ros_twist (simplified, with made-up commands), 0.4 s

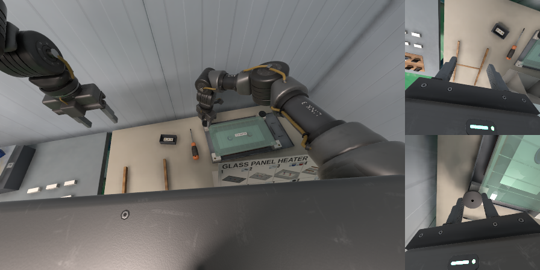R 569 -53 901, 0 0 -100, -79 -62 0, 41. L 388 303 1199, 0 0 -100, 16 -99 0, 70. Base. Camera 116 -4 1552, 49 -3 -87, -6 -100 0

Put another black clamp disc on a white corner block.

right_twist: {linear: {x: -0.004, y: -0.007, z: 0.000}, angular: {x: 0.00, y: 0.00, z: 0.00}}
right_gripper: {position: 0.031}
left_twist: {linear: {x: 0.000, y: 0.000, z: 0.000}, angular: {x: 0.00, y: 0.00, z: 0.00}}
left_gripper: {position: 0.070}
cmd_vel: {linear: {x: 0.000, y: 0.000}, angular: {z: 0.000}}
